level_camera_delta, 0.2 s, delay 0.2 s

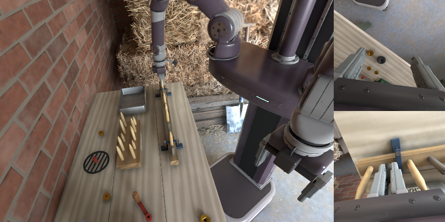R -80 604 930, 0 100 0, 11 0 -99, 12. L 225 409 208, 0 100 0, 56 0 -83, 94. Base. Camera 684, -6 67 74, 100 9 0

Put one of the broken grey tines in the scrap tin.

R487456496500500500488 L501500499500500500500 B500500500
